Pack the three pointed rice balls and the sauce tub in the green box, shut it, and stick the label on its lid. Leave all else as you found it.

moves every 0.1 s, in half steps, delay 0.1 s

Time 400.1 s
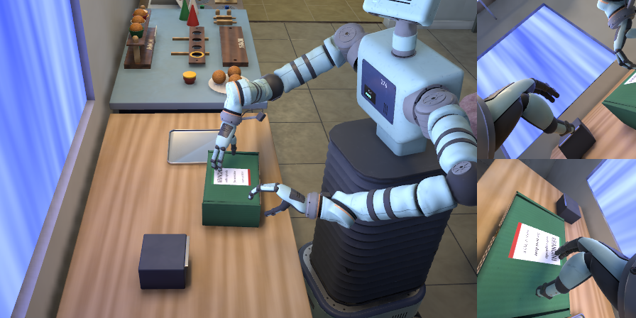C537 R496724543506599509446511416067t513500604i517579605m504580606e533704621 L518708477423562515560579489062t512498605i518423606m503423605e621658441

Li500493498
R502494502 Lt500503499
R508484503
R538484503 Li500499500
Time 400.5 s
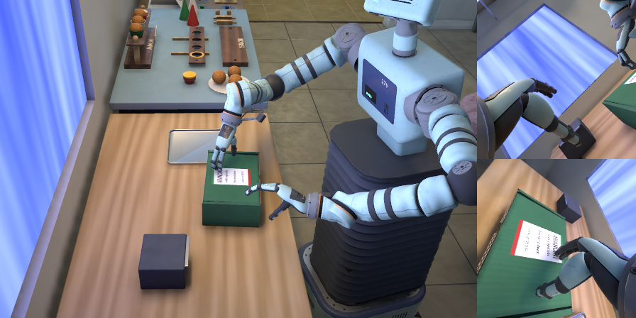C537 R496725543506599509446511416067t513500604i517579605m503579605e533704622 L518708476423562515561579489080t513510603i518412604m503411606e621658441

R565494501
R548508502
R518518501
R504516501
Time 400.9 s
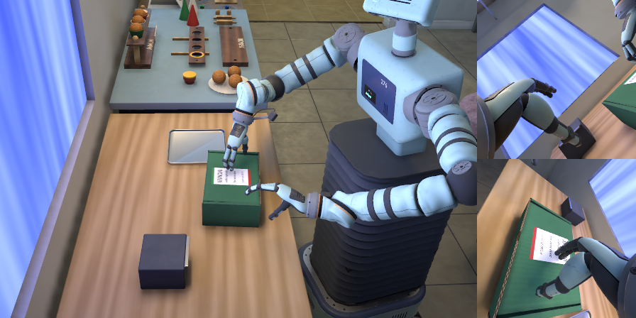C537 R505724543506599509446511417067t513500604i517579605m503579605e534706624 L518708477423561515560579489080t513510603i518410604m503410605e621658441

R500506502
R499494504
R506484503
R536484500
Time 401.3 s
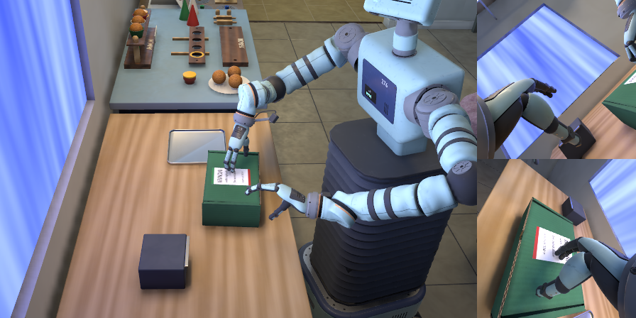C537 R505725543506599509446511417066t513500604i517579605m503579605e535707624 L518708477423562515561579489080t513510603i518411604m503410605e621658441

R565494501e512516502
R550508503
R518518503
R502514502
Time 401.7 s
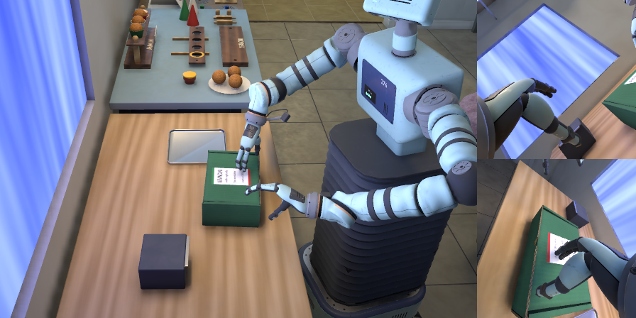C537 R514724543506599509446511416067t513500604i517579605m503579605e536709624 L518708477423561515560579489080t513510603i518411604m503410605e621658441

hold
R499508504
hold
Ri501500500m500501501
hold
R499504504t500497500i501502500m500504501
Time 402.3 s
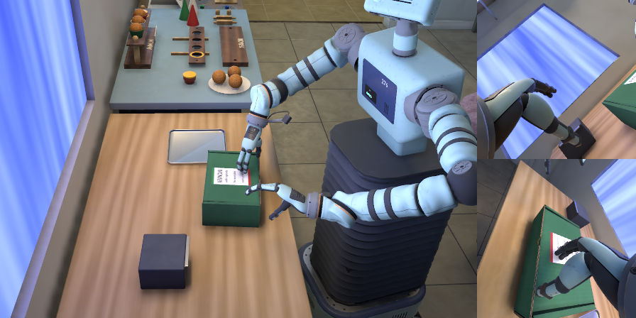C537 R515726543505599508446510416066t513500604i517579605m504578605e537710625 L518708477423562515560579489080t513510603i518411604m503410605e621658441

R499490504t500492499i500509499m500511501
R499472504t500490499m500515501
R504446513500504500500i500507499m500511500
R509430528495508505500m500503499
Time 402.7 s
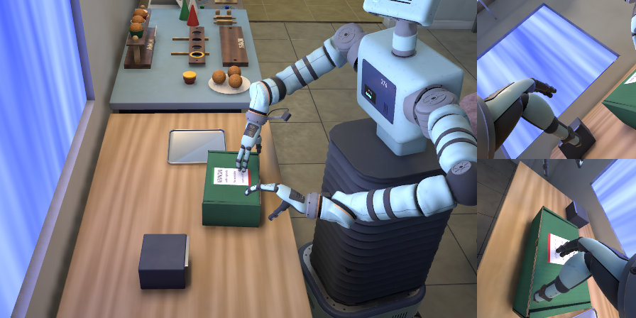C537 R514722543506599509446511417080t513491604i518588605m504590606e535708624 L518708476423562515561579489080t513510603i518411604m503410605e621658441

R513438553490516510500m500498500
R515456574486524512500e505506564
R518466582485526514500e516514572
R518470584485526516500e519510574
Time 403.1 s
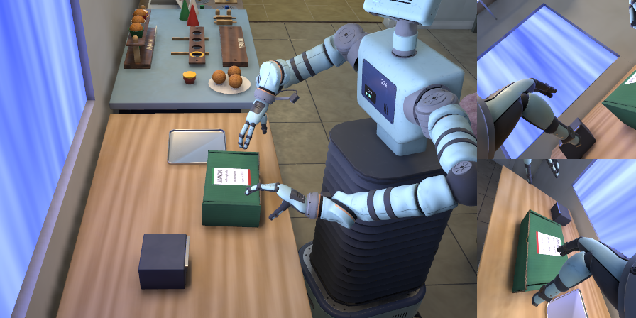C537 R517710555499600500434499425080t513489603i518590604m504590606e534705634 L518708477423561515560579489080t513510603i518411604m503410605e621658441

R518472582485528516500e521508575
R518474580485528514500e524506569
R515478566488522510500
R512484547492514509500
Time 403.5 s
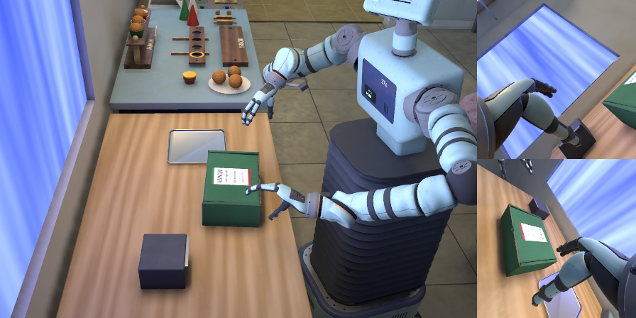C537 R520704572486599490422483440080t513489603i518589604m504590606e538707650 L518708477423561515560579489080t513510603i518411604m503410605e621658441

R508490526495508505500
hold
hold
hold
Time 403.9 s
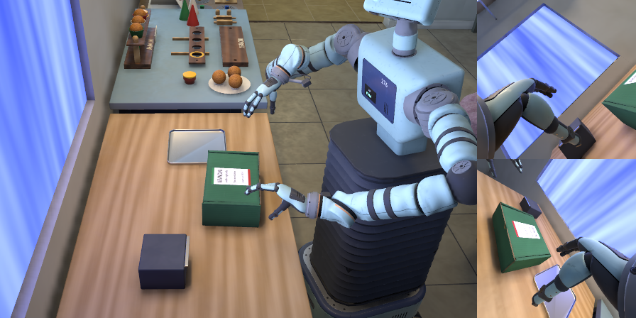C537 R521703577483598487419478445080t513489603i518589604m504590606e541707656 L518708477423562515561579489080t513510603i518411604m503410605e621658441

hold
hold
L504496503
L504496501
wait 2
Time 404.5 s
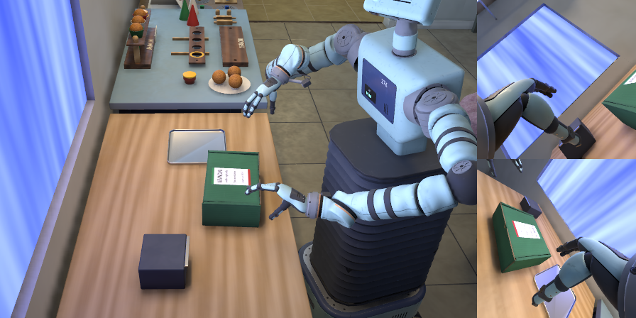C537 R521703577483598487419479445080t513489603i518589604m504590606e541707656 L518708477423562515561579489080t513510603i518411604m503410605e621658441

hold
hold
hold
hold
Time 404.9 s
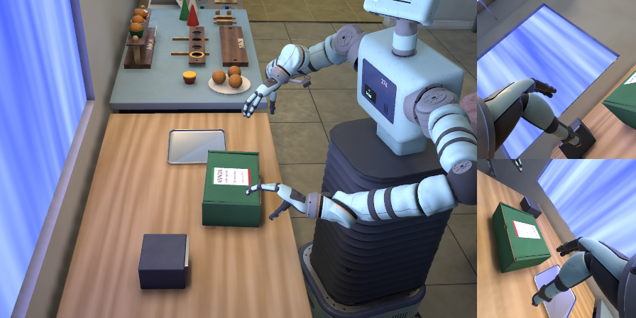C537 R521703576483598487419479445080t513489603i518589604m504590606e541707656 L518708476423562515561579489080t513510603i518411604m503410605e621657441

hold
hold
hold
hold
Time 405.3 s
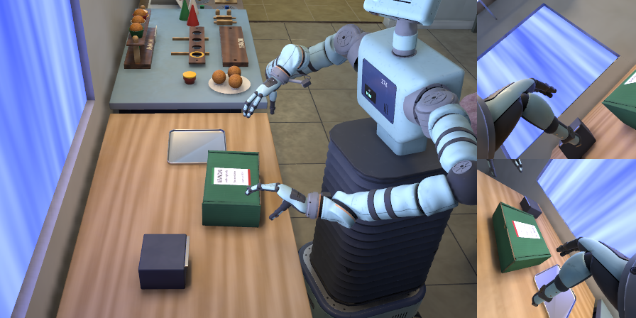C537 R521703576483598487419479445080t513489603i518589604m504590606e541707656 L518708476423562515561579489080t513510603i518411604m503410605e621657441

done
